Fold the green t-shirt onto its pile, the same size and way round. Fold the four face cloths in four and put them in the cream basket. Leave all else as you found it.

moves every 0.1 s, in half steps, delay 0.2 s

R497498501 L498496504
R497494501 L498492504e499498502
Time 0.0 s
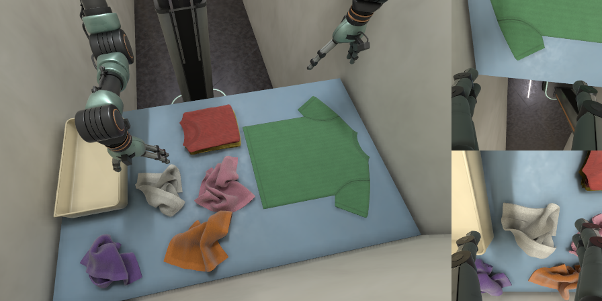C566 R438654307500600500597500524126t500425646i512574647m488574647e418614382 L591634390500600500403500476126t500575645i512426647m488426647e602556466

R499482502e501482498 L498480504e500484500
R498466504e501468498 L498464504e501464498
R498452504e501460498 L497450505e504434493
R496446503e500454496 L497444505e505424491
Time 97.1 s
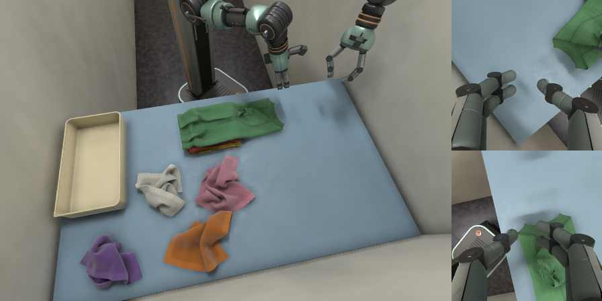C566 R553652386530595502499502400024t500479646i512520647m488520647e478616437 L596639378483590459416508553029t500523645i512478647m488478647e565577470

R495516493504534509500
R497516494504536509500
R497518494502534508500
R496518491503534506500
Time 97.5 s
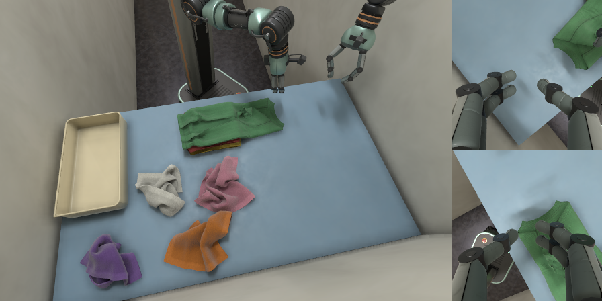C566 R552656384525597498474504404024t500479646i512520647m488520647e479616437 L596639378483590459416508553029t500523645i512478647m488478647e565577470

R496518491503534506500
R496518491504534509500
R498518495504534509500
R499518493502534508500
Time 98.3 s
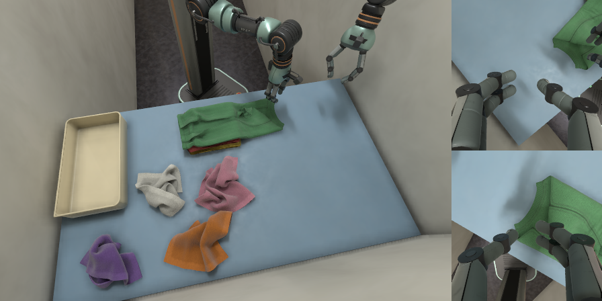C566 R551665379511599494430503429024t500479646i512520647m488520647e484614435 L596639378483590459416508553029t500523645i512478647m488478647e565577470

R499520490502534508500
R499520493504534509500
R500520491505534507500
R501520489503534506500
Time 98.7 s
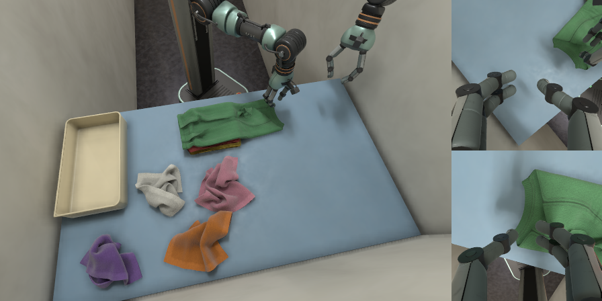C566 R551670377503600495414500449024t500479646i512520647m488520647e487612431 L596639378483590459416508553029t500523645i512478647m488478647e565577470

R500520491503532506500
R502512496502520505500
hold
hold
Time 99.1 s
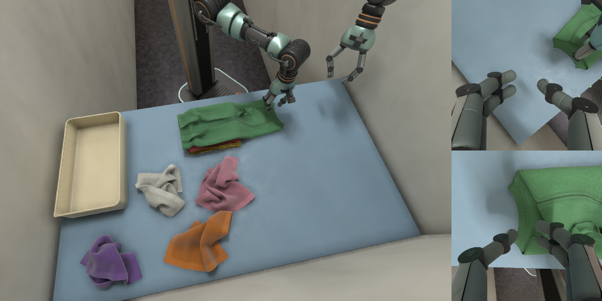C566 R551675375497600499404497472024t500479646i512520647m488520647e490608425 L596639378483590459416508553029t500523645i512478647m488478647e565577470

R498496504
R498498504
R497508501
R498520499
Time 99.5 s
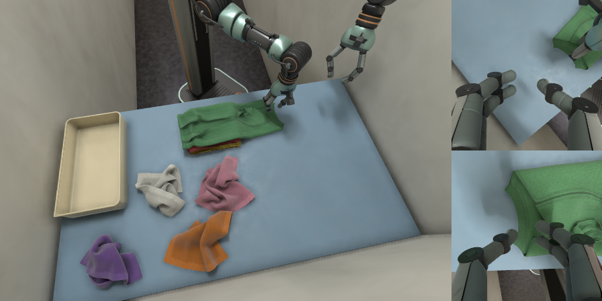C566 R551675375496600499403495475024t500479646i512520647m488520647e491608425 L596639378483590459416508553029t500523645i512478647m488478647e565577470

R496524498
R496524498
R496524498
R496522498
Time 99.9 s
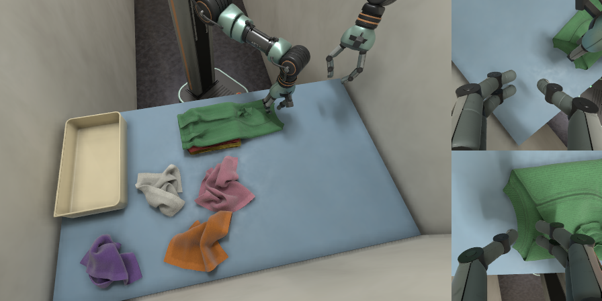C566 R551679374496600499403495475024t500479646i512520647m488520647e491607424 L596639378483590459416508553029t500523645i512478647m488478647e565577470

R496522500
R497522501
R499514502
hold
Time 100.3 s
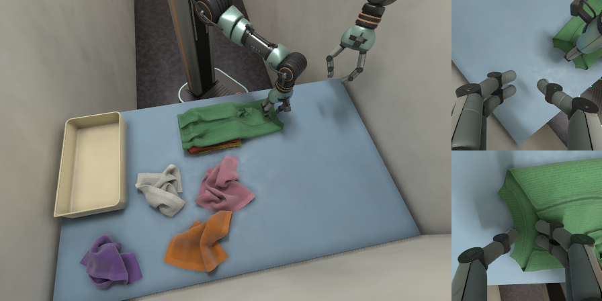C566 R550685374495600499403495475024t500479646i512520647m488520647e492606422 L596639378483590459416508553029t500523645i512478647m488478647e565577470

Ri500500499
Rt500499500
Rt500504500i500495500m500495500
R495502502t500505500
R493502501m500495500
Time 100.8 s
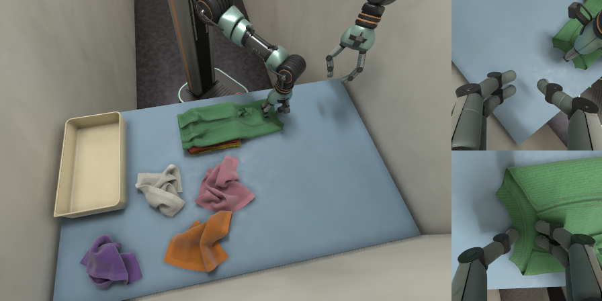C566 R550686373495600499403495475023t500480646i512520646m488520647e492606421 L596639379483590459416508553029t500523645i512478647m488478647e565577470

R493502501t500505500i500494500m500495500
R493502501t500505500i500494500m500495500
R493502501t500505500i500494500
R495502502t500505500i500494500m500496501
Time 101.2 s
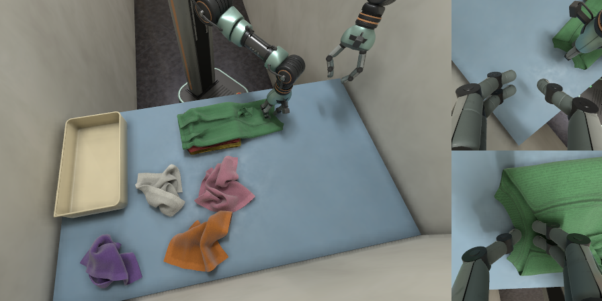C566 R550686373495600499403495475014t500484646i512515647m488515646e492606421 L596639378483590459416508553029t500523645i512478647m488478647e565577470

R495502502t500505500i500494500m500496501
Rt500505500i500494500m500496501
Rt500505500i500494499m500495500
Rt500505500i500494499m500495500
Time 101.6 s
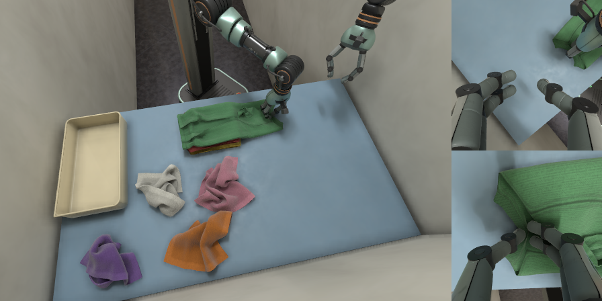C566 R549686373496600499403495475002t500490646i512508647m488511646e491607421 L596639379483590459416508553029t500523645i512478647m488478647e565577470

Rt500506500i500494499m500495500
Rt500503499i500497499m500499500
Rt500514493i500488495m500490496
Rt500525485i500478489m500481491
R497504505t500532478i500473484m500475486
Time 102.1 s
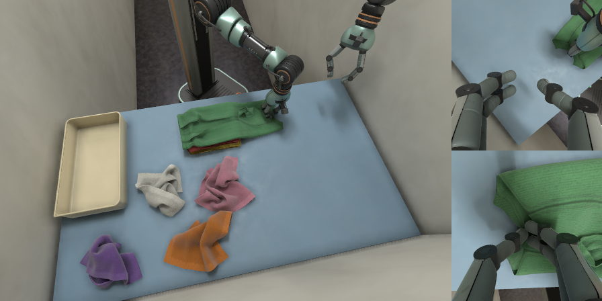C566 R549686372496600499403495475000t500493647i512506648m488508647e491607421 L596639379483590459416508553029t500523645i512478647m488478647e565577470

Rt500530480m500476487
hold
Ri500477486
R497500505
R495486504502500496500
R493470505503500490500
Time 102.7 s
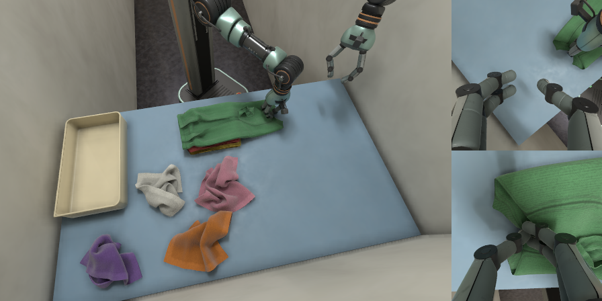C566 R549686373496600499403496475000t500496645i512502647m488506646e491607421 L596639378483590459416508553029t500523645i512478647m488478647e565577470

R490458501502500488500
R490456501502500488500
R492456502502500488500
R492456502504500489500
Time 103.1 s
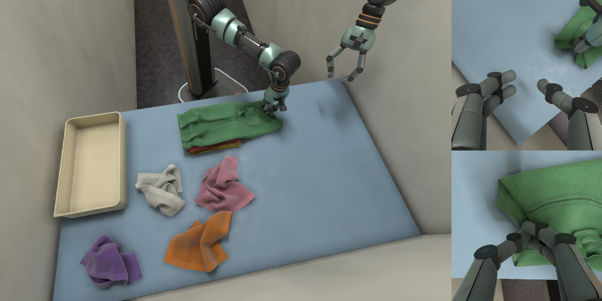C566 R547680373502600501403502475000t500497645i512502647m488506646e486610424 L596639378483590459416508553029t500523645i512478647m488478647e565577470

R493456501504500489500
R493458501503500490500
R493458501503500490500
R493460501503500490500
